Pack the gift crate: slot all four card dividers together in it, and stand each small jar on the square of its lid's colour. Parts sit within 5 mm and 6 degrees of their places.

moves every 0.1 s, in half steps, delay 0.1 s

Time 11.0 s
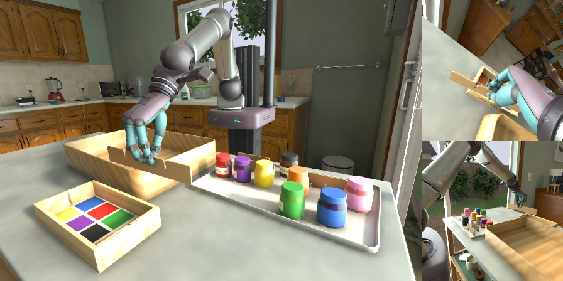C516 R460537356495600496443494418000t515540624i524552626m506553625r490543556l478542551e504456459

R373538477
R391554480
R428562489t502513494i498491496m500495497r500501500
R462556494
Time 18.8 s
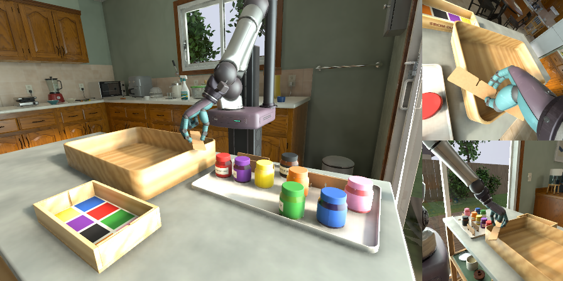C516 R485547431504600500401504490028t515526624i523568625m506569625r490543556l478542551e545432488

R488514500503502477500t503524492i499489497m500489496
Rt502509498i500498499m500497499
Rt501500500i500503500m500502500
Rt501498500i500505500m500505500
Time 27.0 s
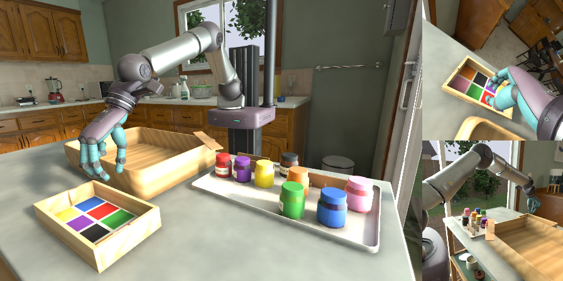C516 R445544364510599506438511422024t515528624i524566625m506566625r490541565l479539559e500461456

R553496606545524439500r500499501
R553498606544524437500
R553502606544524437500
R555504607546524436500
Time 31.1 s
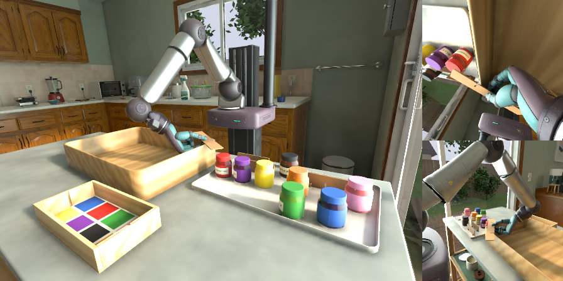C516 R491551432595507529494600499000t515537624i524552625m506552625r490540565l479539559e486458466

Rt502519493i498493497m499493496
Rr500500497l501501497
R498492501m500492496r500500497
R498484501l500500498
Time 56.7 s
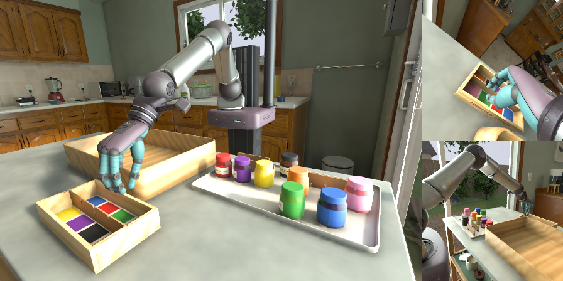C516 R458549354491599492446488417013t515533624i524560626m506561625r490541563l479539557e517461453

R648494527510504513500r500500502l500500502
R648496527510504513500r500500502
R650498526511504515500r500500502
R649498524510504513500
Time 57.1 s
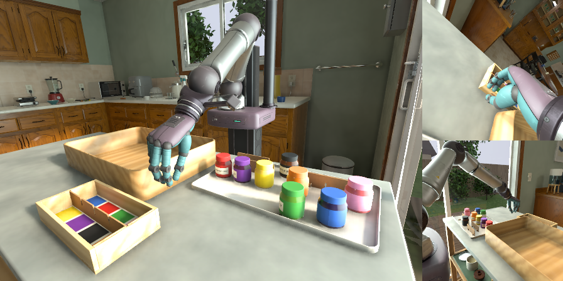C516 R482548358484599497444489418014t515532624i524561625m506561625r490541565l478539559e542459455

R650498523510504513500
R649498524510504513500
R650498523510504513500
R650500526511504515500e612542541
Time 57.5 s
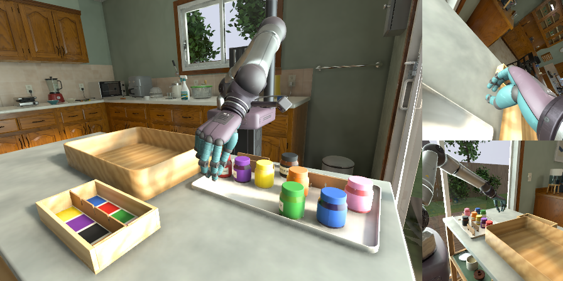C516 R506548362477597503443489418014t515532624i524561625m506561625r490541566l478539559e563463460

R651498525510504513500
R651498525510504513500
R649498524510504513500
R649500524510504513500
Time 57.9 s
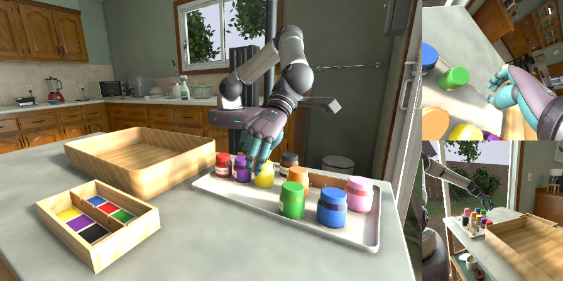C516 R530548366470595509442489419014t515532624i524561625m506561625r490541566l478539559e578470467

R649502524510504513500
R650504526509504511500
R647508525508504509500
R642518526507502508500
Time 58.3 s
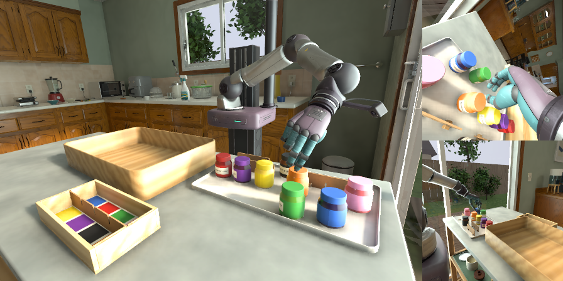C516 R554549370464592514441489420014t515532624i524561625m506561625r490541566l478539559e587477471

R630528524
R596538518
R561540513501502502500
R527530507
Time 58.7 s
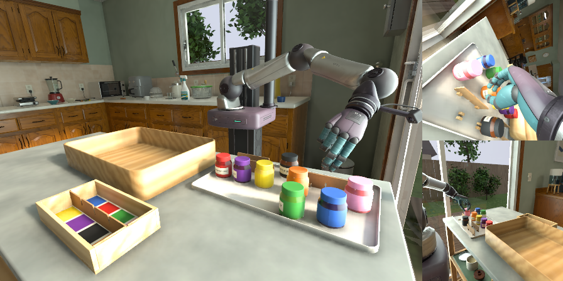C516 R574553373461591517441489420014t515532624i524561625m506561625r490541566l478539559e591485472

hold
hold
R499502503
R499500503
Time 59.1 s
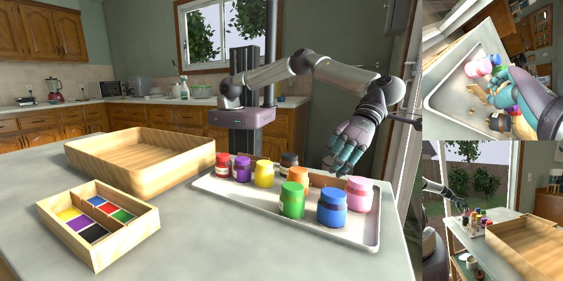C516 R576556373461590517440489420014t515532624i524561625m506561625r490541566l478539559e591487472

hold
R499508503
R498524501
R498538501
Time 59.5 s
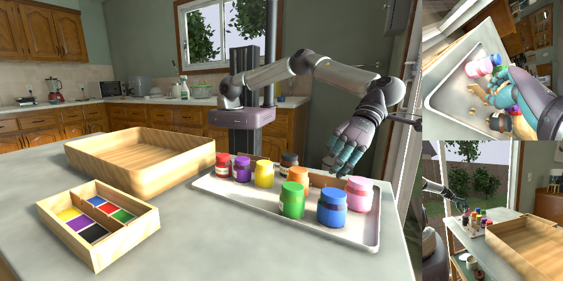C516 R576558373461590517440489420014t515532624i524561625m506561625r490541566l478539559e592488472

R498542501500498500500
R499534503t500505500i500495500m500495500
R498522504
Rt500505500i500494500m500495500
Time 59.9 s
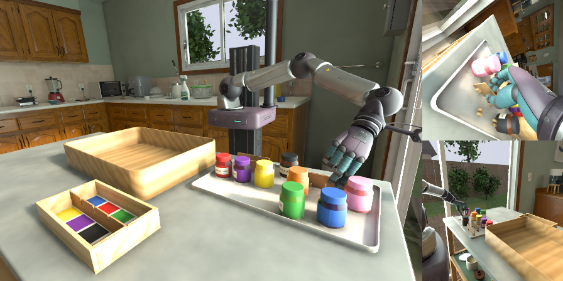C516 R576564373460590517441489420007t515535624i524558626m506557626r490541566l478539559e592491471

Rt500505500i500494500m500495500
Rt500504500i500494500m500495500
Rt500504500m500495500
Rt501508497i499496498m500497498r500500499
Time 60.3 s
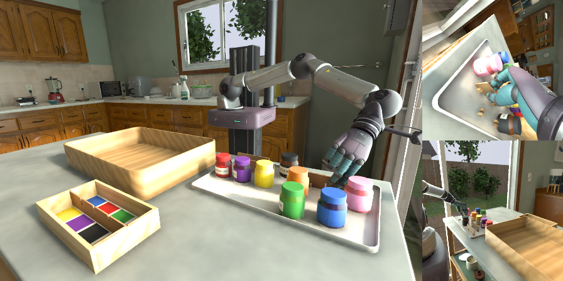C516 R576565373461590517441489420000t515538625i524553626m506553626r490541566l478539559e592491471

Rt502517493i498493496m500494496r500500497l501500498
Rt503524489i497490495m499491494
Ri497489495m499490494r500500497l501501497
Ri497488495m499489494r500500497
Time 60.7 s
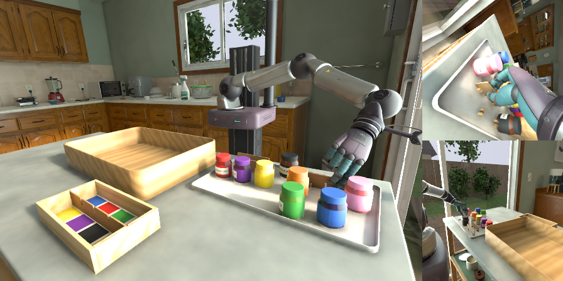C516 R576565373461590517441489420000t515541624i524553625m506553625r490541563l479540557e592491471

Rl500500498
Rr500500497l500500498
hold
R499488503i496488495r500500497l500501498
R499472503
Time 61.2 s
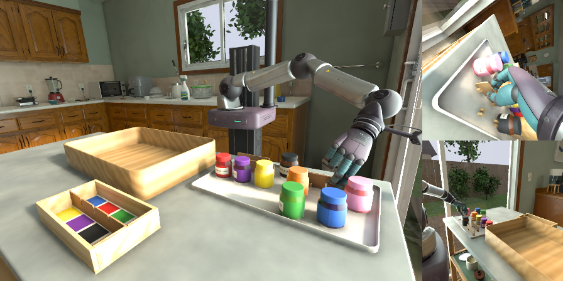C516 R576565373461590517441489420000t516540624i525552625m507553625r490540560l479540554e592491471

R497444502r500501497l500501498
R488414500
R468394498499494498500e492440514
R442388492501488497500r499501499l500501499e483424519
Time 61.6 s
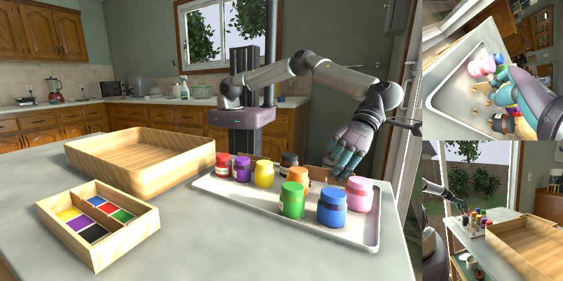C516 R575555373461590517441489420000t516540624i525552625m507553625r490541557l478541552e591484472

R410406488502476499500e477416520
R383434483500464500500
R363464480500454500500
R356484480498446501500
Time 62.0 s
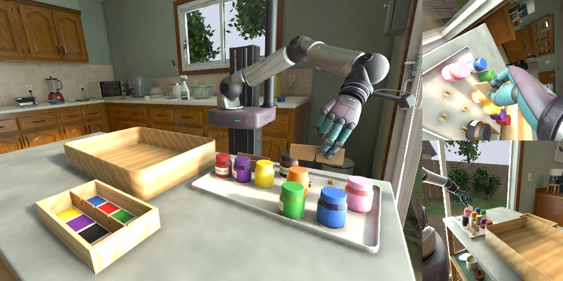C516 R561541370459591512453490412000t516540624i525552625m507553625r490542556l478542551e586470476

R353494479498442501500
R353500479500440500500
R353500479500440500500
R356500480499440498500
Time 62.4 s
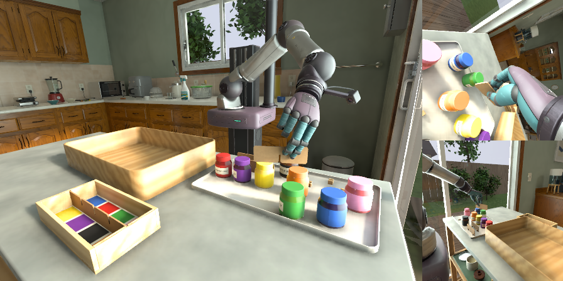C516 R537541366457591499483491402000t516540624i525552625m507553625r490542556l478542551e571456473

R364498482497442499500
R382494484497448499500
R396494484497454499500e309458482
R406492486497460499500e308476492
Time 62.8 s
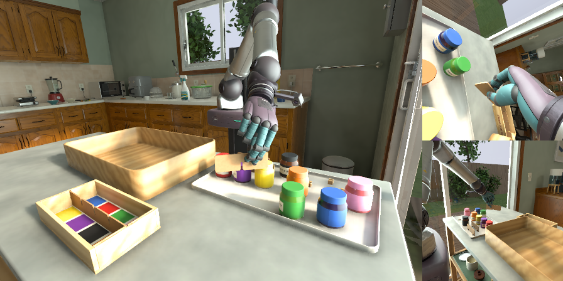C516 R516541362460591486514491401000t516540624i525552625m507553625r490542556l478542551e541445468

R407494487497462499500e303494499
R406494486497462499500e296510508
R403492485499460498500e294528516
R393494484499456498500e290552521
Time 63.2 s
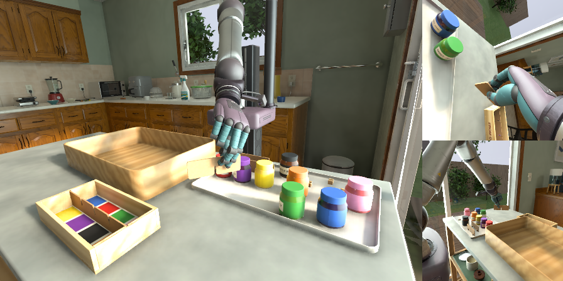C516 R503541360463590478533491406000t516540624i525552625m507553625r490542556l478542551e518444467

R380494482499452498500e291576527
R368494480498446497500e300604526
R355496478498442497500e322628521
R348500478498444497500e359644504
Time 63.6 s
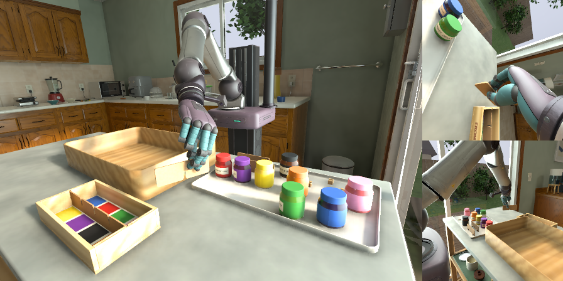C516 R485541356470591470555491417000t516540624i525552625m507553625r490542556l478542551e485454471

R345510477497448499500
R353526479497460499500t504522491r500501499
R367544483499470498500
R399556490500482500500
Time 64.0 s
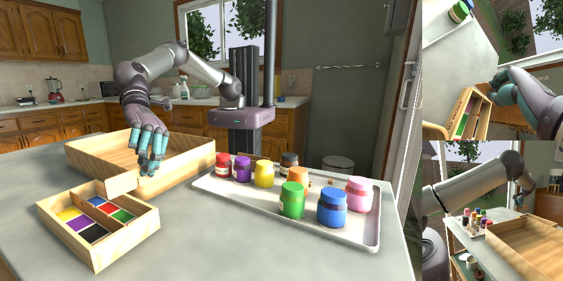C516 R459543351482590461578490439000t516540624i525552625m507553625r490542556l478542551e465482468

R437560495
R471544498
R491524501
hold
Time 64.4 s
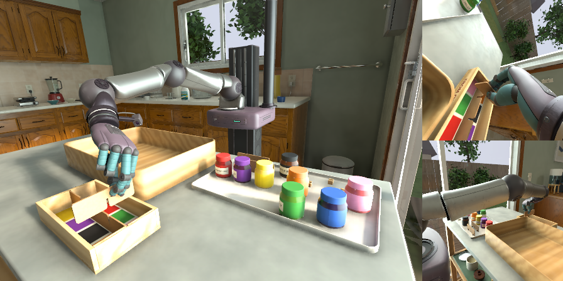C516 R448552349484591461582490444000t516540624i525552625m507553625r490543556l478542551e465494463

hold
hold
R504506502
R506516503
R505530501501502497500
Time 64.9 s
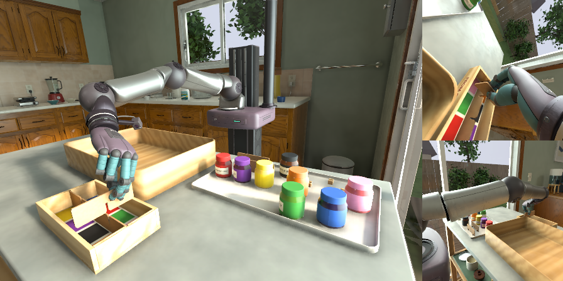C516 R448553349484590461582490443000t516540624i525552625m507553625r490543556l478542551e465494463

R503540501501504495500
R500550500501506495500
R500554500
R499550503496504500500
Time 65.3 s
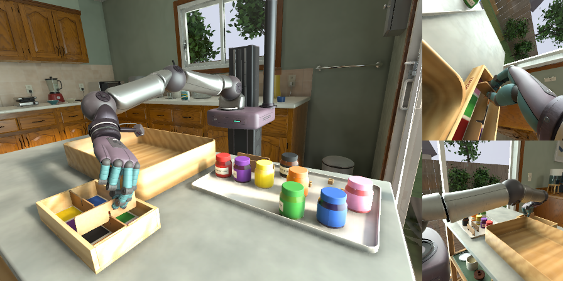C516 R449559349485591461580488442000t516540624i525552625m507553625r490543556l478542551e465498462

R499542503495502503500
R500530504495502503500
hold
hold
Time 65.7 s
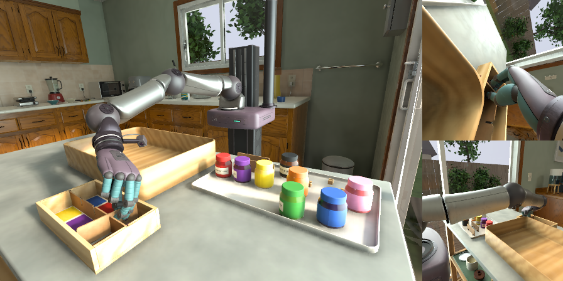C516 R449564349484590460580488441000t516540624i525552625m507552625r490543556l478542551e464500463

hold
hold
hold
Re510496489
Re516488484
